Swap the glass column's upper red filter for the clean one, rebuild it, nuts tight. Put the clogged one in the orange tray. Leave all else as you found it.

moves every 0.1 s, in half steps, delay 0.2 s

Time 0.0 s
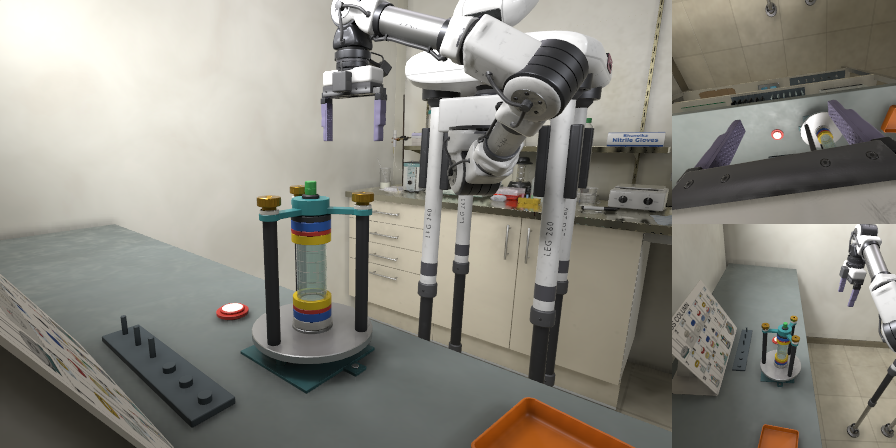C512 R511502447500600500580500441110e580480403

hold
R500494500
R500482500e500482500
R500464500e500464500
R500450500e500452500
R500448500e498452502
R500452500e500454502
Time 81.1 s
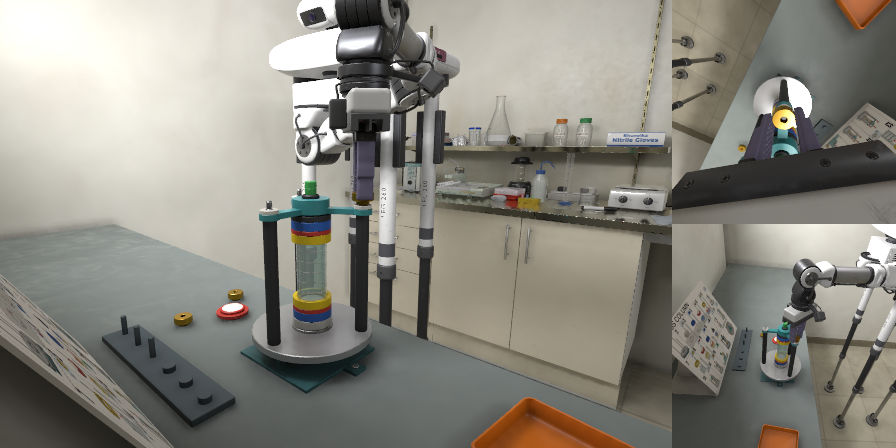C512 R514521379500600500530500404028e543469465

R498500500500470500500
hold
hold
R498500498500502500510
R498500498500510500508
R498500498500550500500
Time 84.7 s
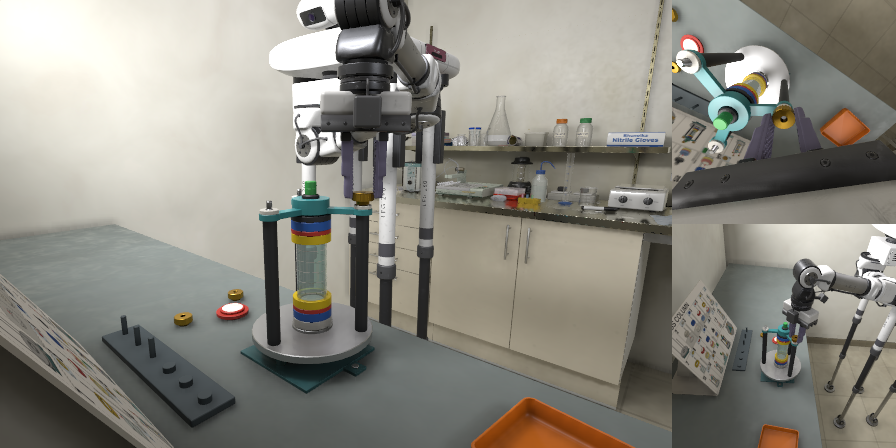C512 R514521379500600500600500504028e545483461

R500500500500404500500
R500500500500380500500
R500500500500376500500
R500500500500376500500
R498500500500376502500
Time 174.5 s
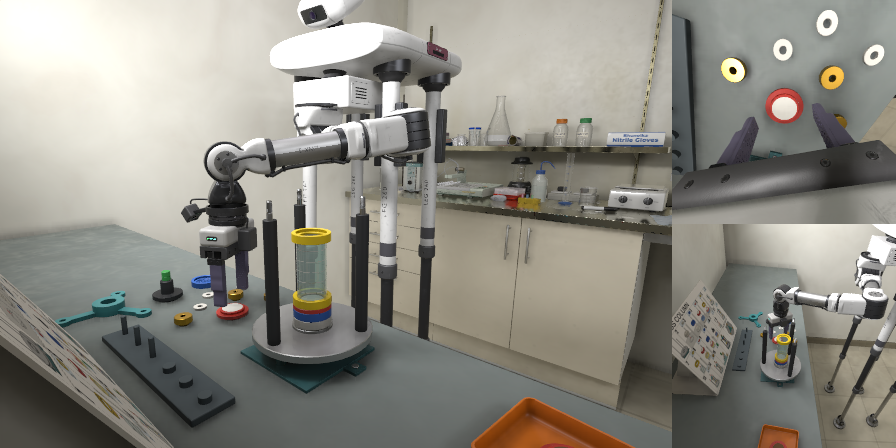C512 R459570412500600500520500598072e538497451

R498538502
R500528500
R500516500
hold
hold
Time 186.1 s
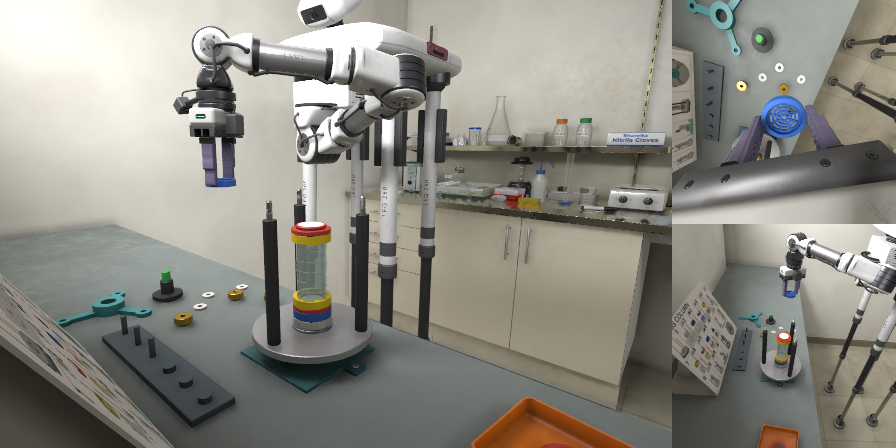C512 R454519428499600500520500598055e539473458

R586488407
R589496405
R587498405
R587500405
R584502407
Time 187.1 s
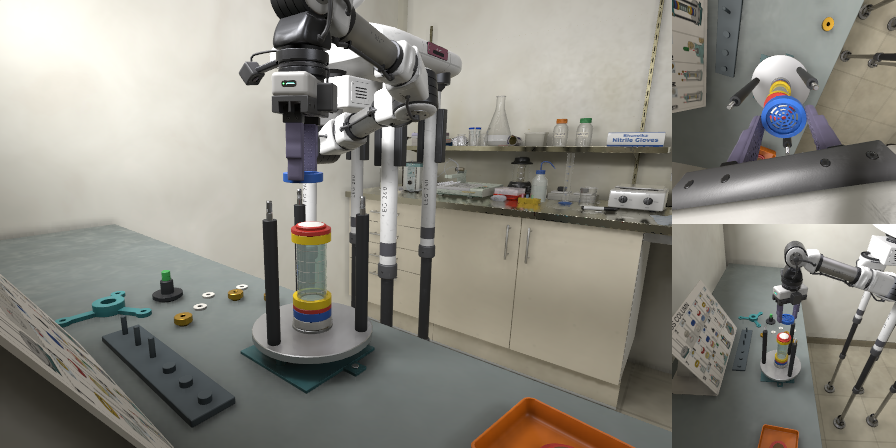C512 R495517384500600500520500598055e543480458

R500546500
R500526500
R498510500
hold
hold
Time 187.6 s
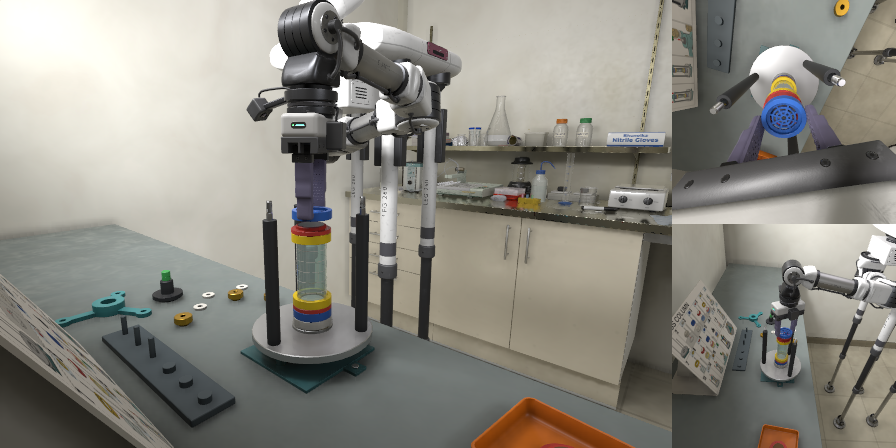C512 R496528383500600500520500598055e544485458

R500500500
hold
R500502500
R500506500
R500508500
R500510500
R500510500
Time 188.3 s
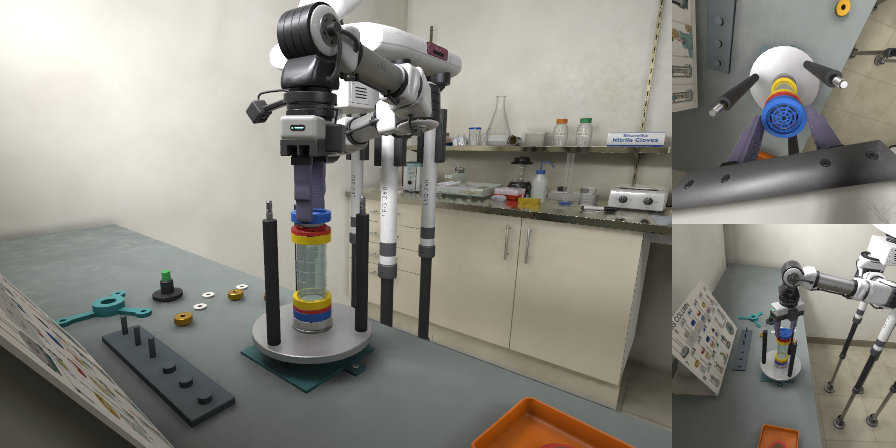C512 R496529383500600500520500598055e545485458

R500510500
R500508500
hold
hold
hold
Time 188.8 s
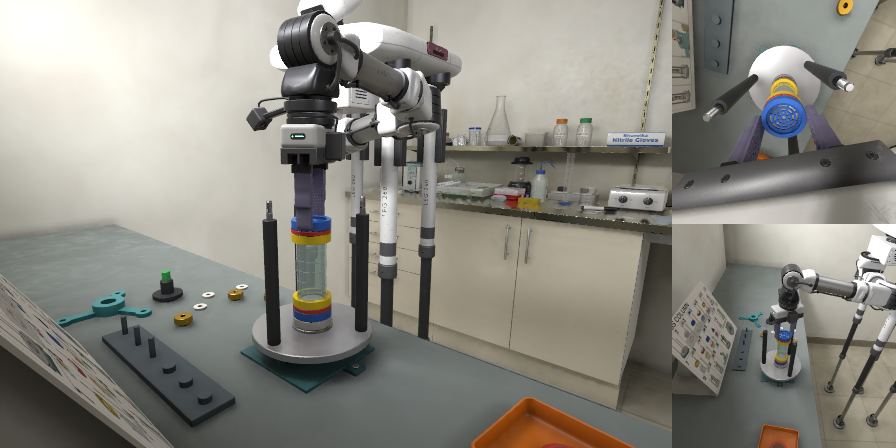C512 R496531383500600500520500598055e545486458

hold
R500502500500500500513
hold
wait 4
R500486500
R500464500
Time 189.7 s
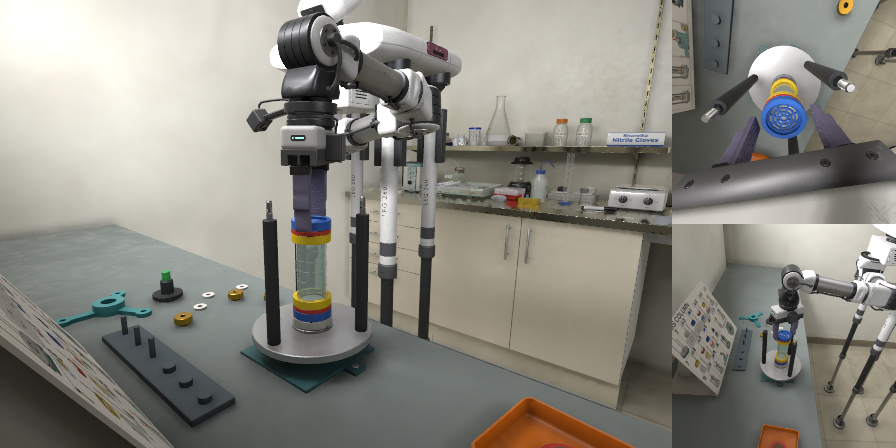C512 R496531383500600500520500598068e545486458

R500442500
R498428502
R485434509500500500476
R462454525
R434478542
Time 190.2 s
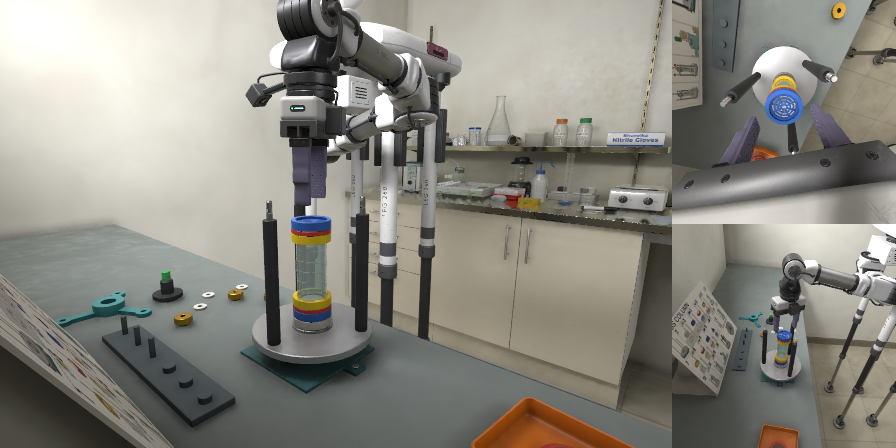C512 R496519383500600500520500598068e542479458

R411492557
R398500565
R392502569
R392502569
R392502569
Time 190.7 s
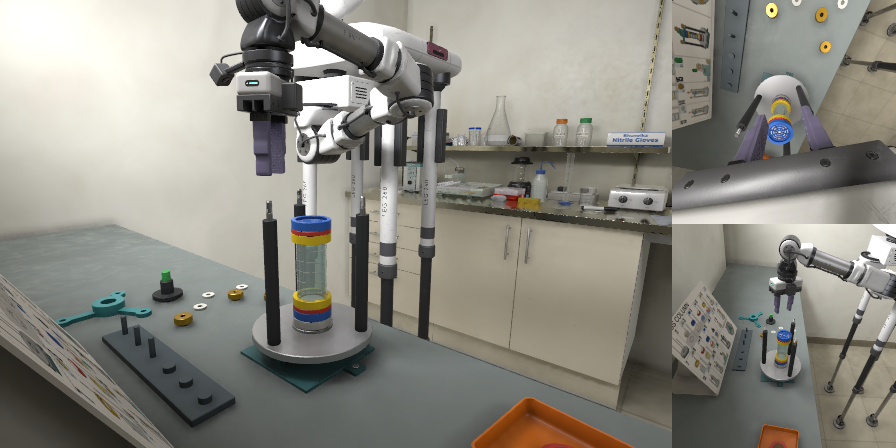C512 R475515396500600499520500598044e538476456

R394504569
R394510569
R394524567
R398542563
R409558558
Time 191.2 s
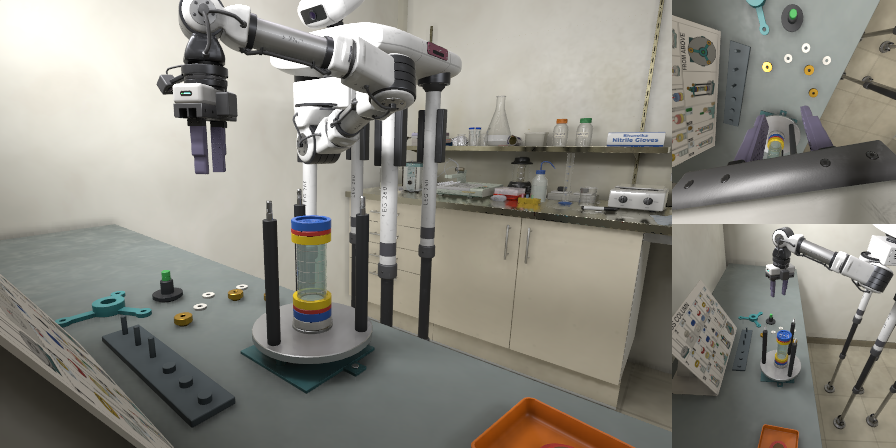C512 R447516414500600499520501598044e526474451

R421574551
R434590542
R447604532
R462612523
R475616516
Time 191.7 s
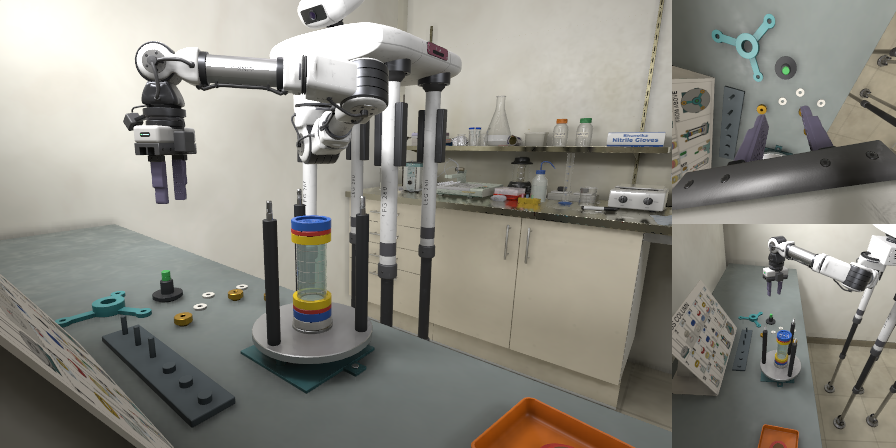C512 R426535427500600500520500598044e514480444

R485604509
R492584505
R498552502e495536494
R500524500e502518498
Re502506500
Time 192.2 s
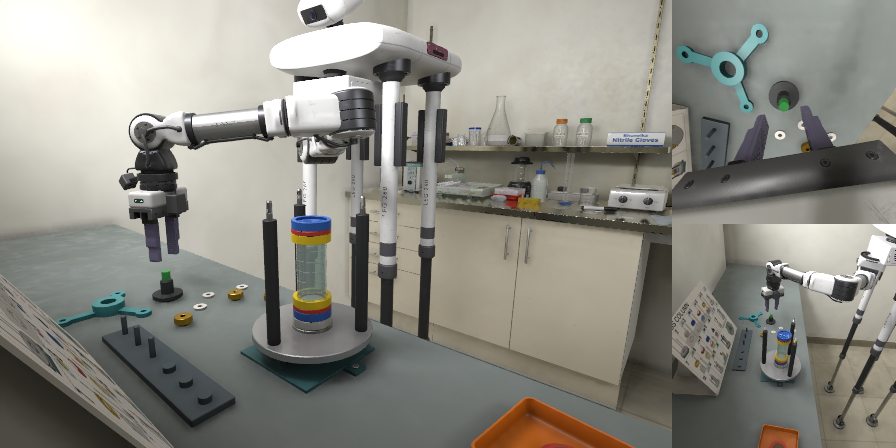C512 R421561431500600500520500598044e510492440

hold
hold
R500502500
R498510500
R498534500
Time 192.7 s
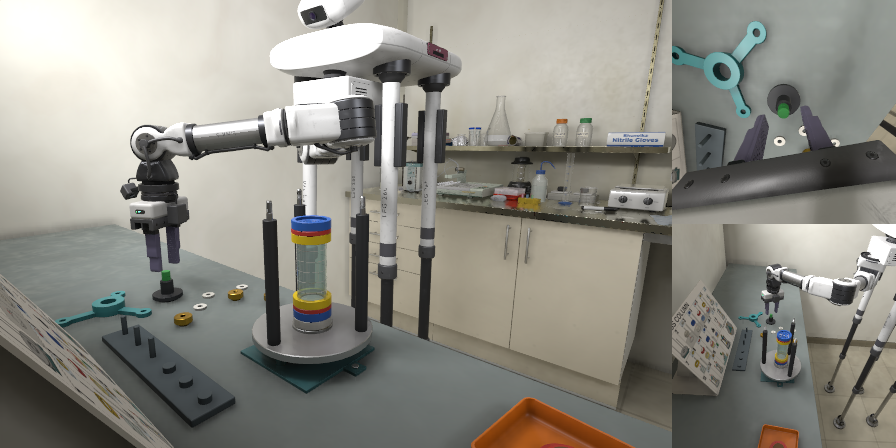C512 R421562430500600500520500598044e510493440

R500556500
R500556500502500500500
R500540500
R500520500
hold
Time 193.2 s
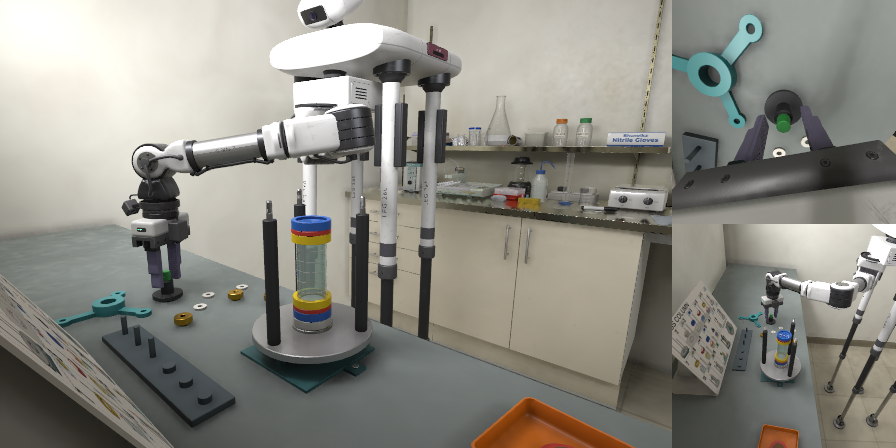C512 R421573430500600500520500598044e509498440

hold
R500500500500500500470
hold
hold
hold
hold
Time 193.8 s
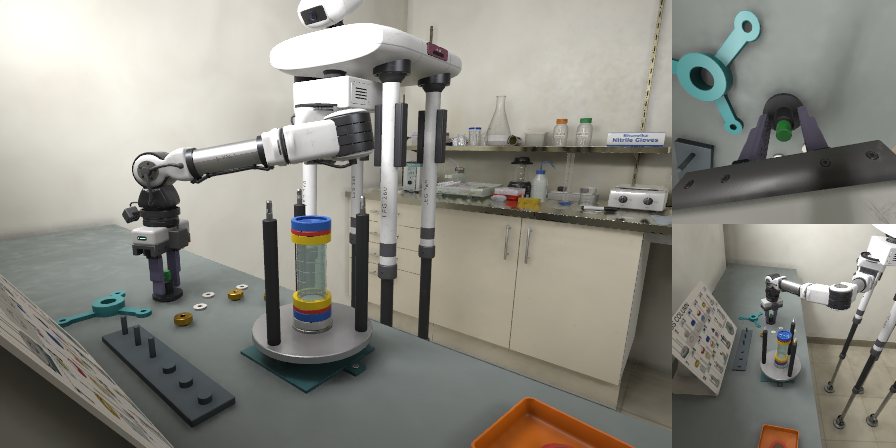C512 R421574431500600500520500598024e509499440

hold
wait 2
R500478500
R502452500
R504420498
R508400497
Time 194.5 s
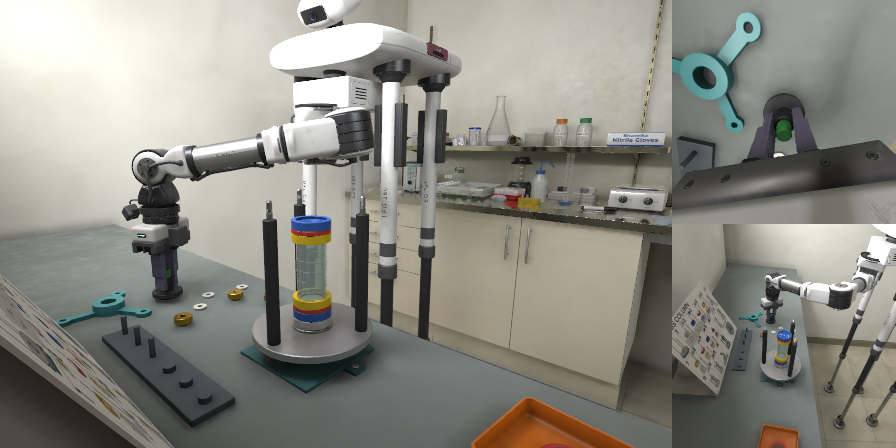C512 R421570430500600500520500598023e510496440

R515386491
R523382486
R532384479
R540388473
R553396466
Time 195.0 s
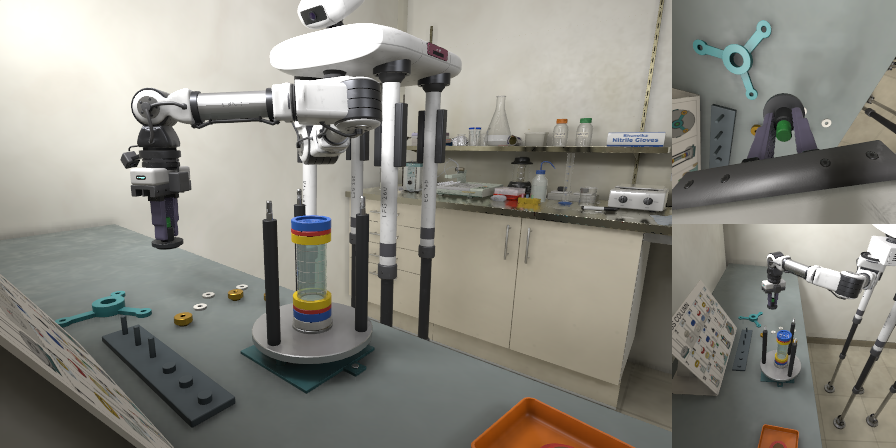C512 R426541427500600500520500598023e515482444

R564406461
R574420454
R583434449
R591448442
R596460438
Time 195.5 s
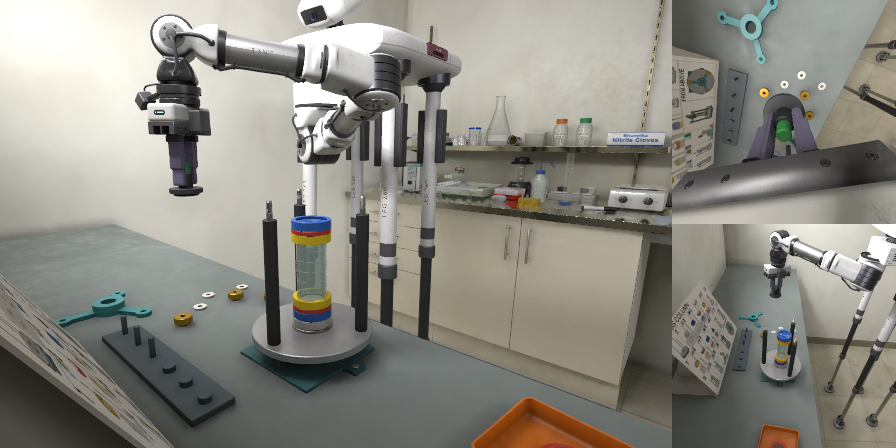C512 R443518417499600500520500598023e526474450

R600472434
R602482433
R604492433
R604498433
R604500433
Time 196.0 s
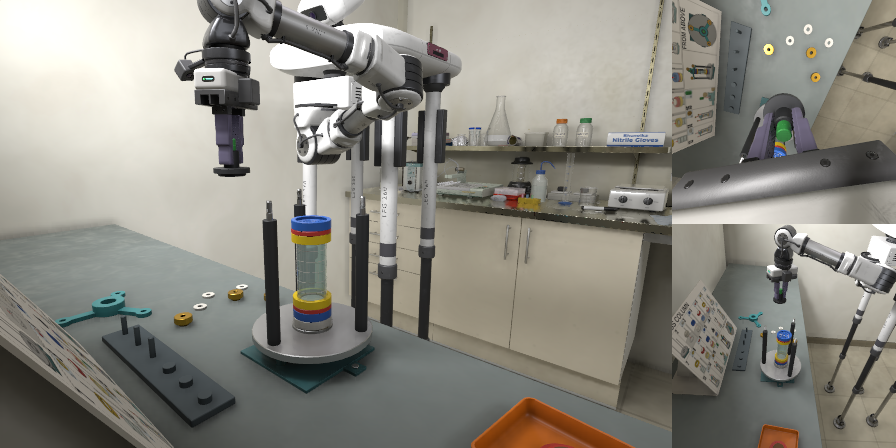C512 R469511400499600501520499598023e536474456

R602502435
R591506444
R574512452
R545530470
R519548486
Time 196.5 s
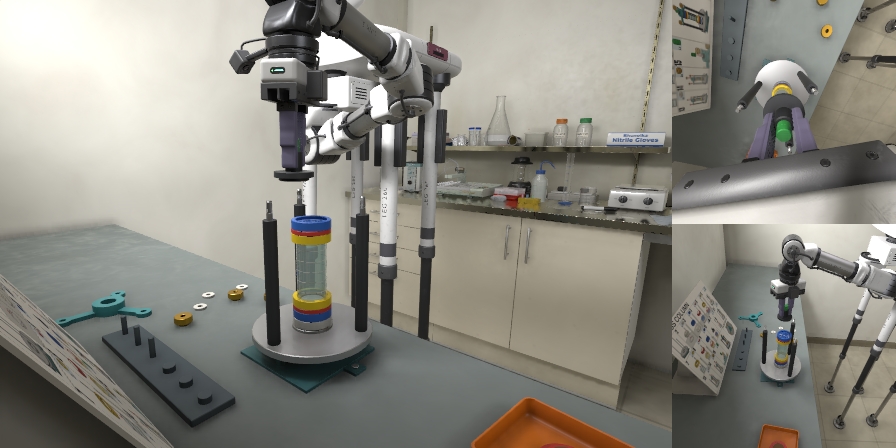C512 R494512385499600501520499598023e541477458

R504552496
R500544500498500500500
R500524500
R500508500
hold
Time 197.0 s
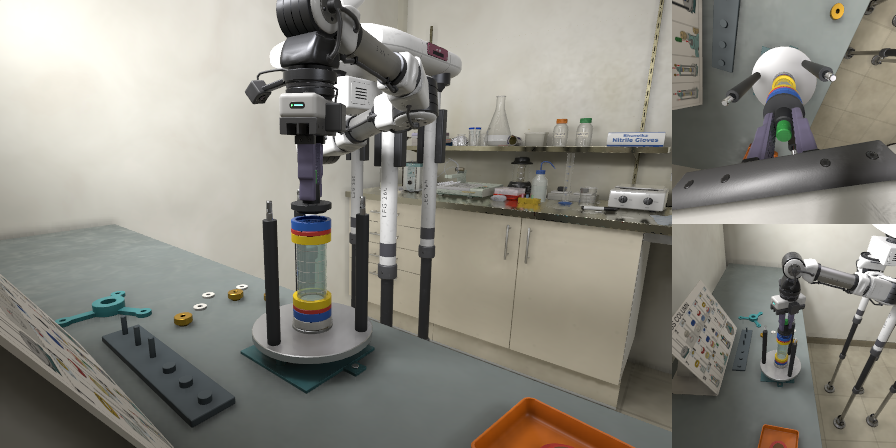C512 R496523383500600500520500598023e543482458

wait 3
R500502500
R500506500
R500510500
R500510500
R500510500
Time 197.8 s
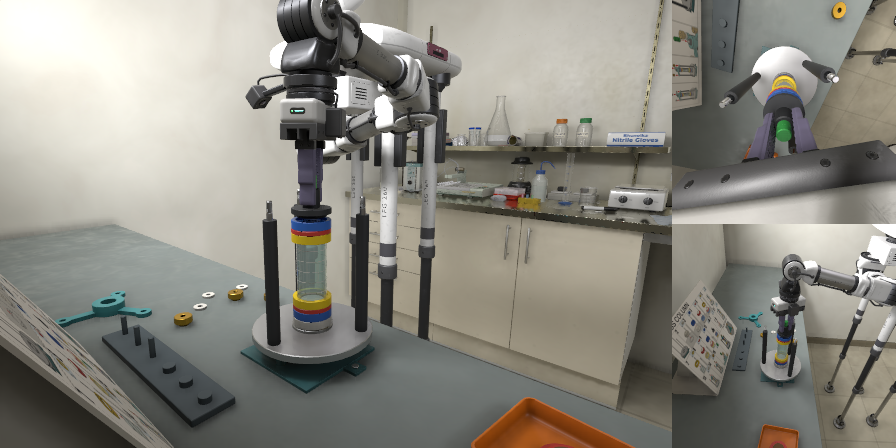C512 R496524383500600500520500598023e544483458

R500508500
R500506500
hold
hold
R500502500500500500518
hold
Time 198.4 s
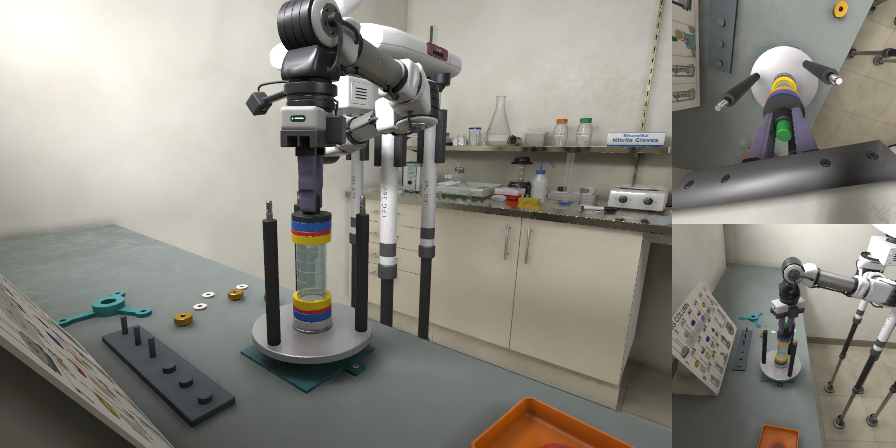C512 R496526383500600500520500598023e544484458

hold
hold
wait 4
R498486500
R498464500
R498444500500500500527
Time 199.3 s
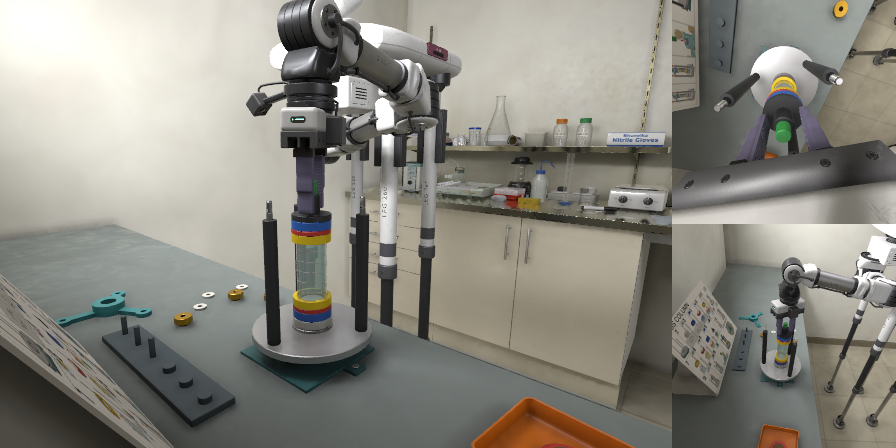C512 R496526383500600500520500598041e544484458

R496432502
R477440508500502500500
R446462519500504500500
R413482531500504500500
R392494537500504500500
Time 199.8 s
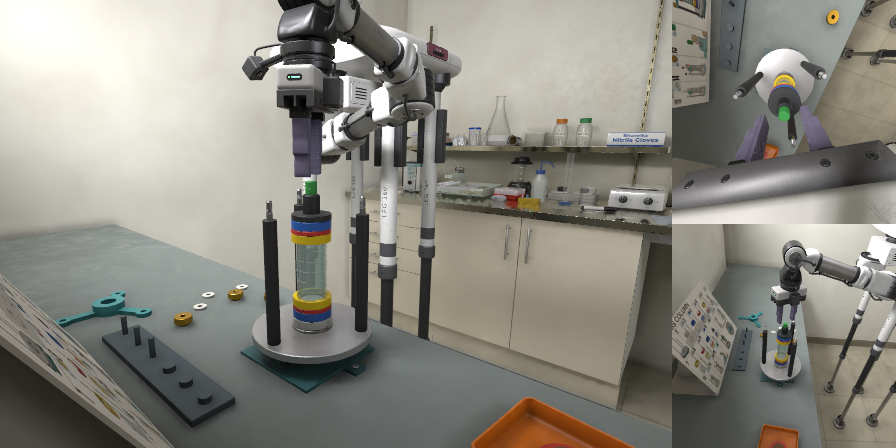C512 R493512384500600500521500598058e539477457

R380500542
R376502543500502500500
R376502543500504500500
R376504541
R376506541502504500500
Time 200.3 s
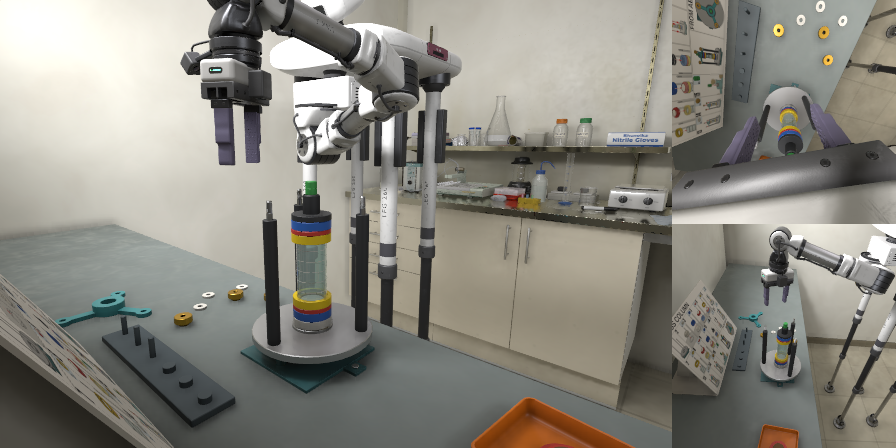C512 R464511394500600500523500597068e528474451

R376512541
R378520542500504500500
R382534540
R390548537500504502500
R401562534
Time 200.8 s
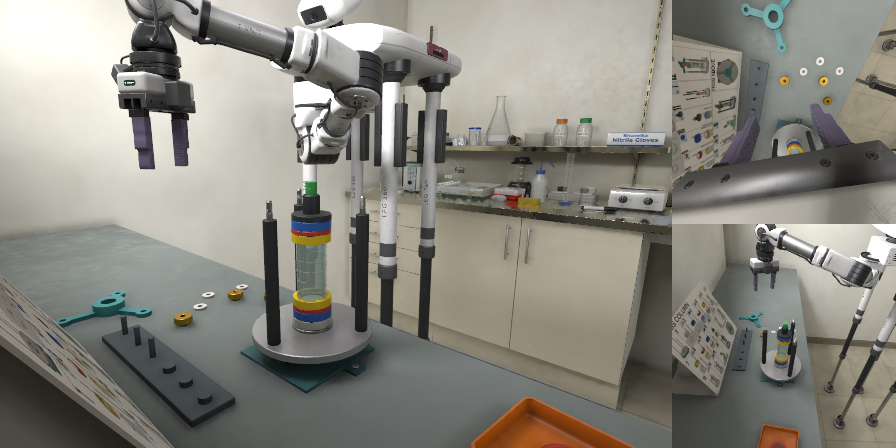C512 R432514405501600500527500596068e508474444

R413578531
R424594525500502500500
R436608521500504500500
R450616516500504502500
R465620513500504502500
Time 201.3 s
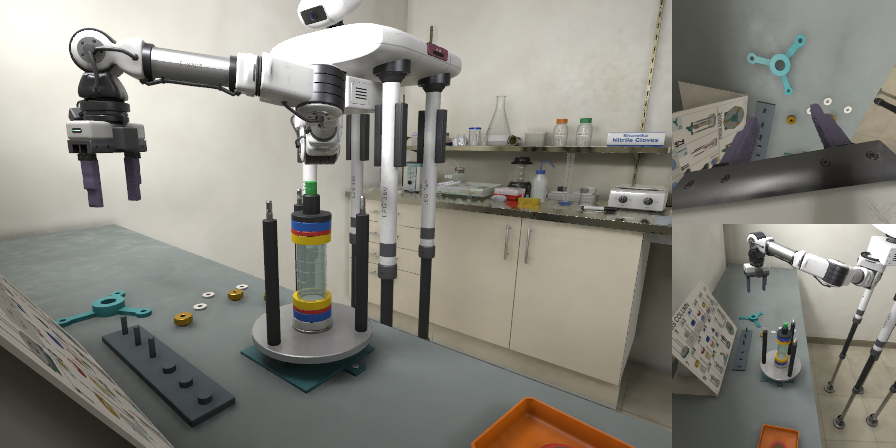C512 R408534412501600500529500596068e492484440

R477620508
R486608505500504500500
R492586501
R496554502
R500524500
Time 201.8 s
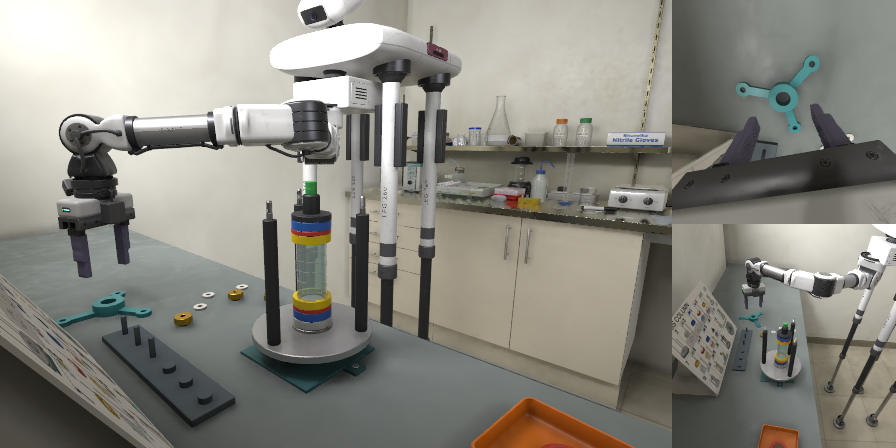C512 R401564415501600500532499595068e487498438

hold
hold
hold
R500518500
R500534500
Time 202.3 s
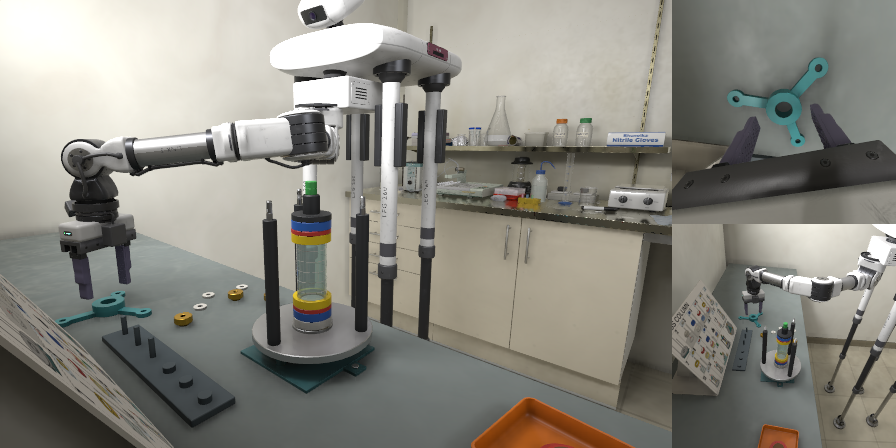C512 R401569415500600500532500595068e487499438

R500538500
R500528500
R500514500
hold
R500500500
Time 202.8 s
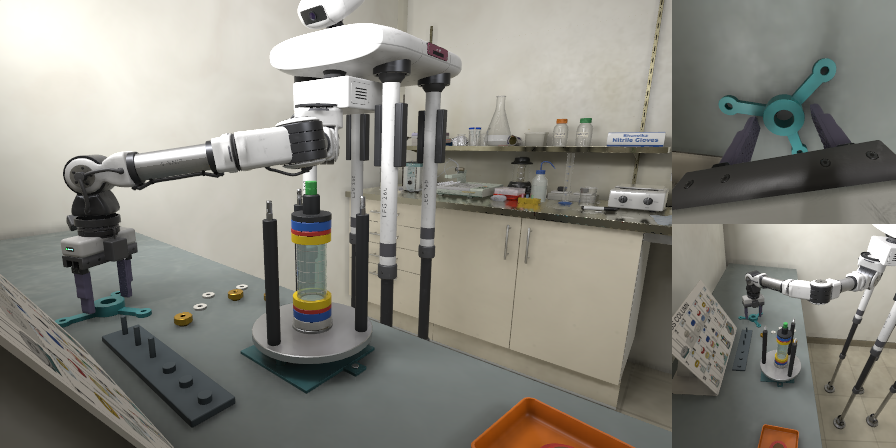C512 R401576415500600500533500595068e487503438

R500500500500500500473
hold
hold
hold
hold
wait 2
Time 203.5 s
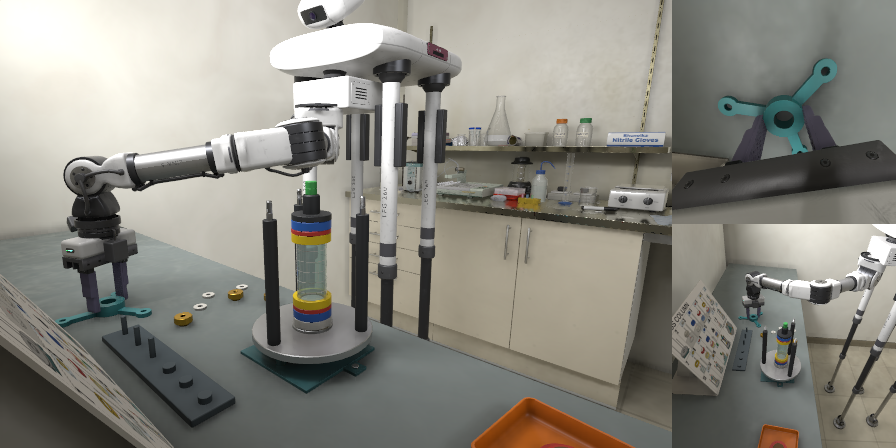C512 R401576415500600500533500595048e487503438

R500500500500500500492
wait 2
R500476500
R502450500
R506414499
R510392497
R516378495
R525376492
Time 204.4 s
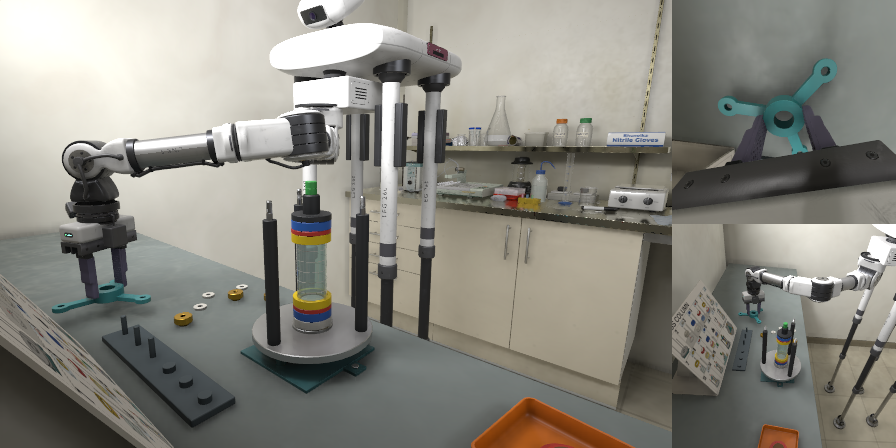C512 R401563415500600500532500595048e489495438

R537378487e529450509
R548382484e535452511
R562392479
R572402476500502500500
R585414471
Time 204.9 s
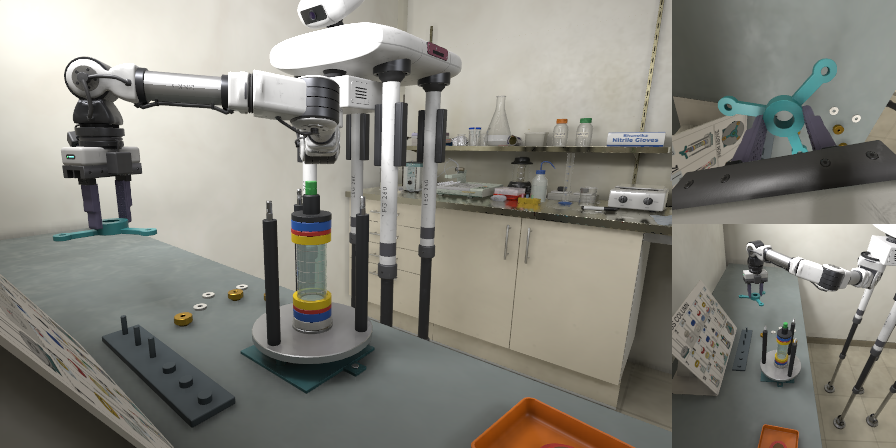C512 R410532412500600500532500595048e497481441

R595426468
R604442463
R610456461
R618470460
R620480458
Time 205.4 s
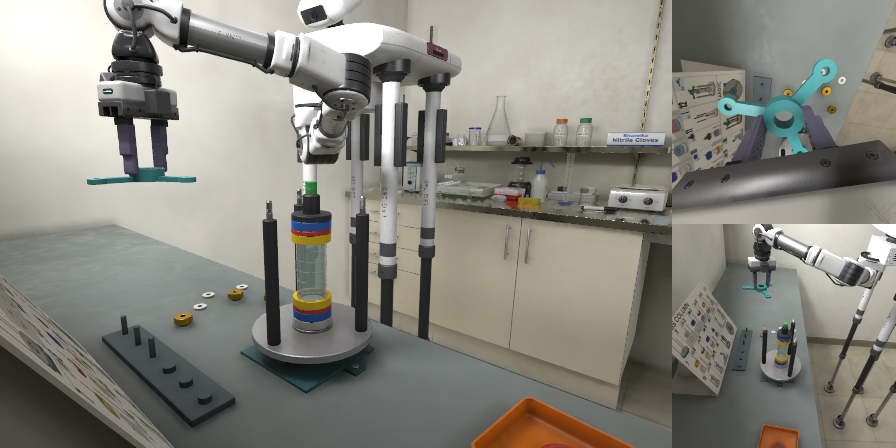C512 R434513404500600500533500594048e514474446

R622488458
R622496456
R622500458
R622500458
R620498458
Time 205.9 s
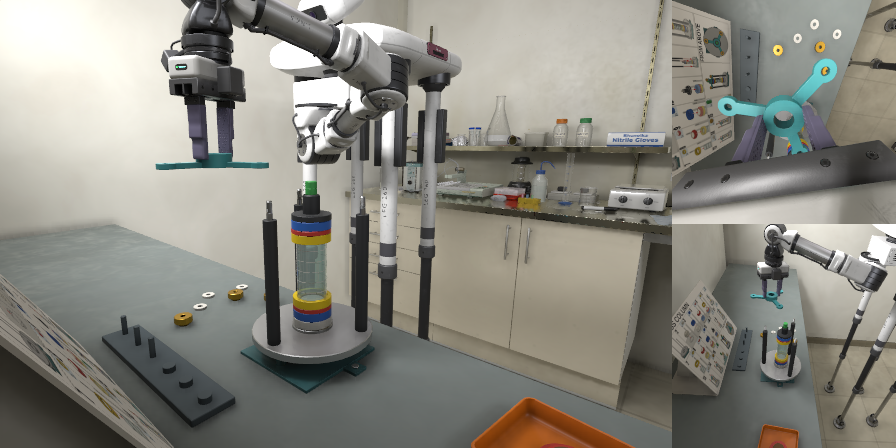C512 R466509393500600500533500594048e531475453

R612500462
R589510470
R564520477
R533532489
R512536495
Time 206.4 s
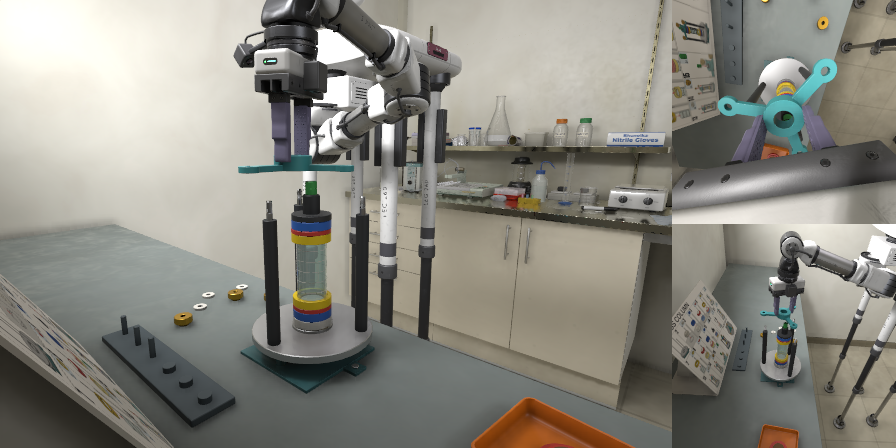C512 R493510384500600501533500594048e540477457

R500524500
R498508500
hold
hold
R498502502
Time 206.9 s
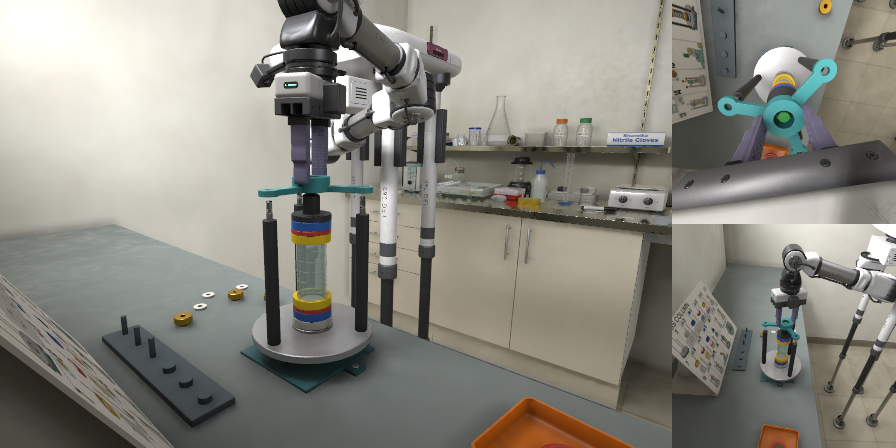C512 R496516383500600500533500594048e542480457

R500506502
R500510500498498500500
R500510498
R500510500500500500500
R500510500
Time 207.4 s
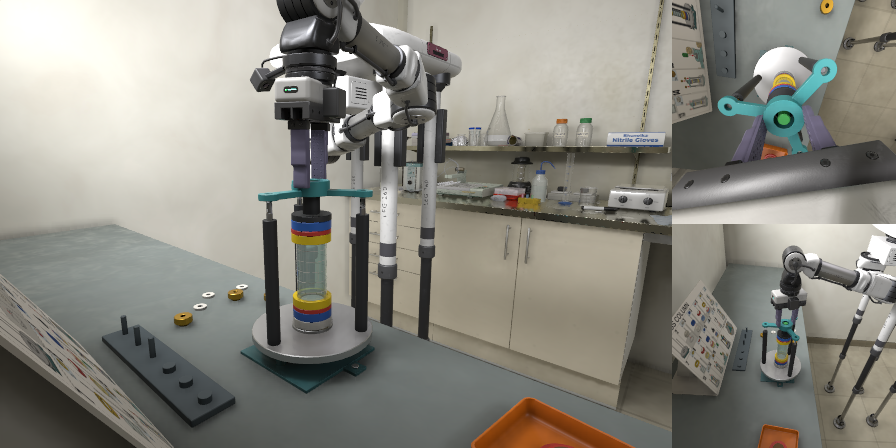C512 R496518383500600500532500595048e542481457

R500510500
R500508500500498500500
R502508500
R502506500500496500500
R500504500500498500500
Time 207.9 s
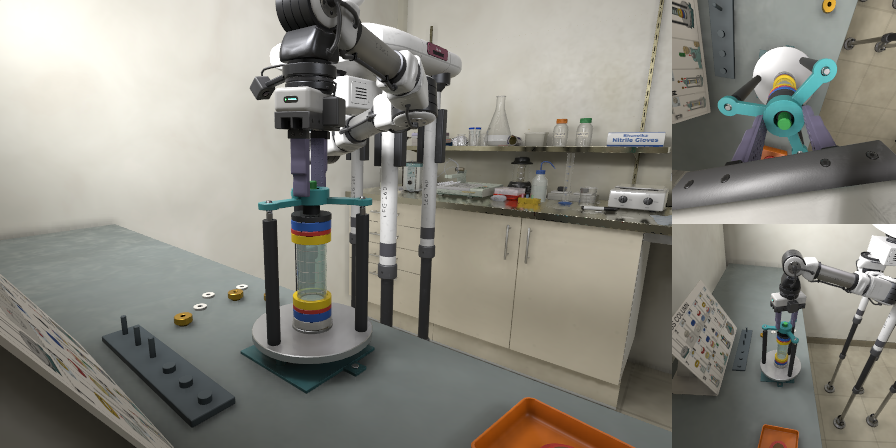C512 R496521383500600500532500595048e543482457

R500502500500500500500
R500502500500504500500
R500500500500506500500
R500500500
R500500500
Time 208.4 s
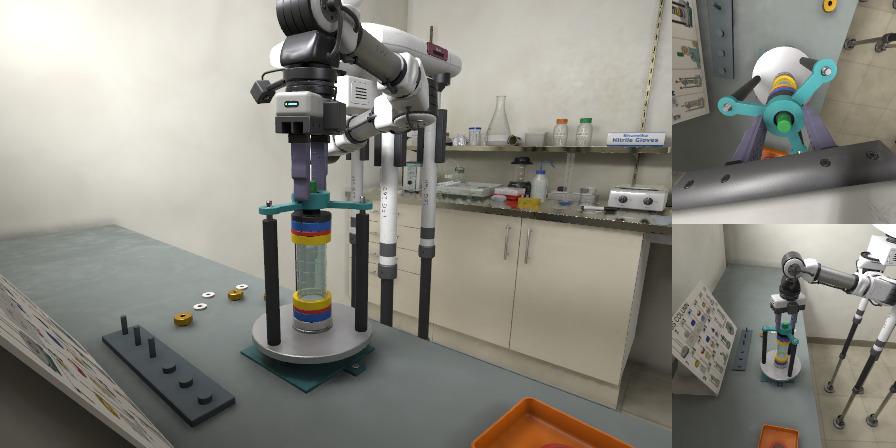C512 R496522383500600500533500594048e543483457

R500502500
R500502500500500500500
R500502500500498500500
R500502500500496500500
R500502500
R500502500
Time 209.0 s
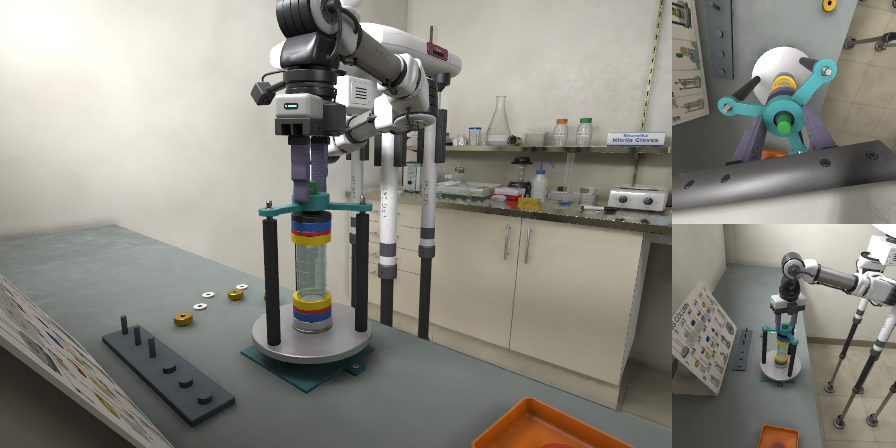C512 R496522383500600500532500595048e543483457

R500504500500502500500
R500506500
R500506500
hold
hold
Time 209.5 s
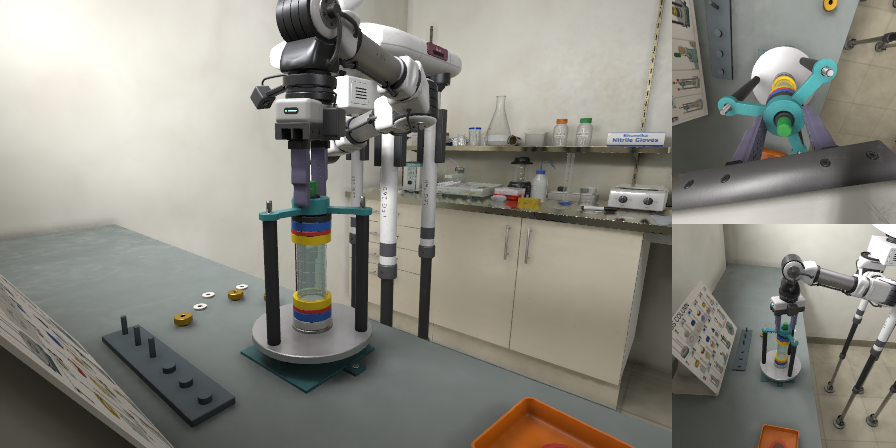C512 R496524383500600501532499595048e543484457

R500502500498500500516
hold
hold
R500502498500500500500
hold
hold
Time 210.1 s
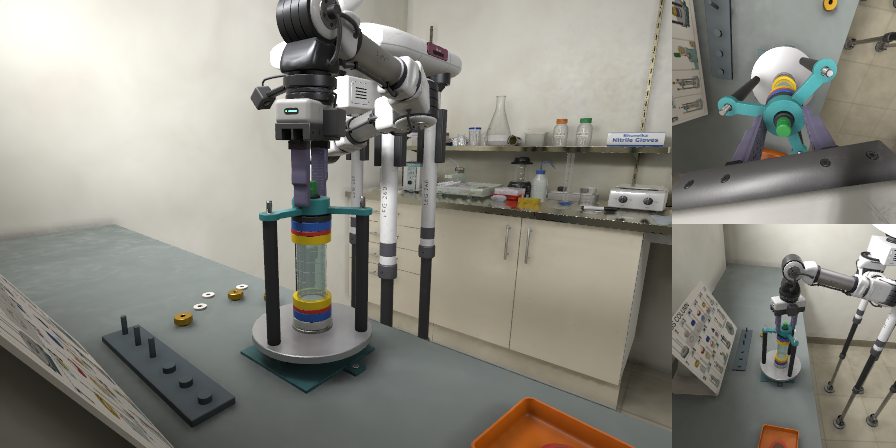C512 R496524383500600500532500595060e543484457

R500488500
R500466500
R500446502
R500434504
R491438515500498500476
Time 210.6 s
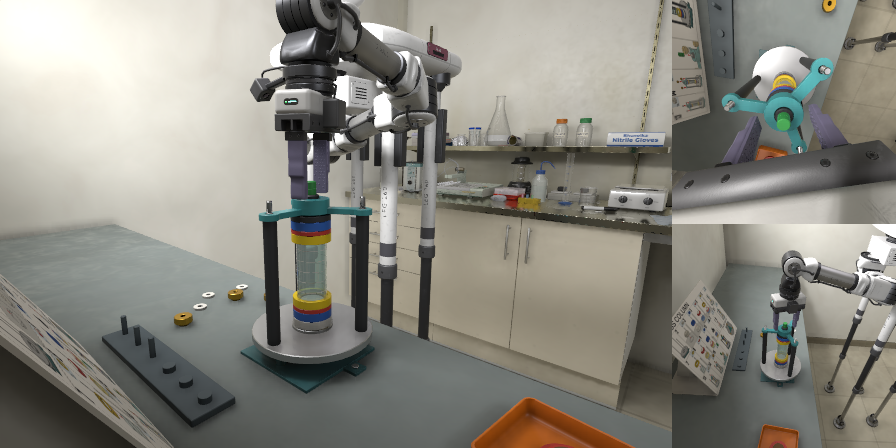C512 R496518383500600500532500595064e542481457

R475458536
R456480562500498500500
R442496585500496500500
R435504599
R431508604500496500500
